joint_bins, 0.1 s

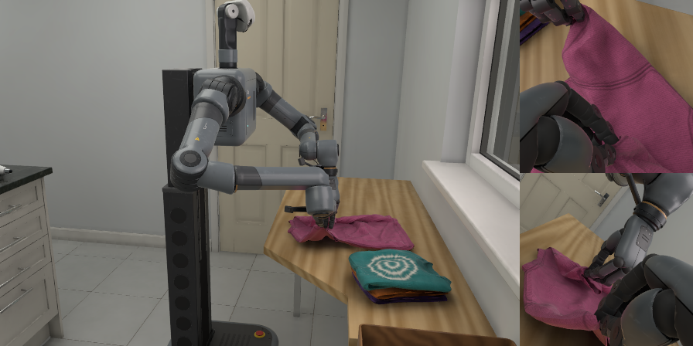R joints -13 57 -7 115 111 -63 -79, 386 -222 100, 6 40 -92, 12 91 40, 0, tips 16 53 118, 24 57 125, 6 56 125, -13 50 121. L joints 46 30 -76 112 48 -78 19, 383 -40 78, -17 40 -90, -32 84 43, 0, tips 17 -49 119, 25 -61 125, 6 -54 124, -13 -52 121. Torso joints 746. Base. Camera 377 -1522 614, -14 96 -26, 99 14 0

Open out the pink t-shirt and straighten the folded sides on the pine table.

128 128 128 128 128 128 128 0 128 128 128 128 128 128 128 128 128 128 128 128 129 123 126 121 128 127 129 0 128 128 128 128 128 128 128 128 128 128 128 128 128 128 128 128
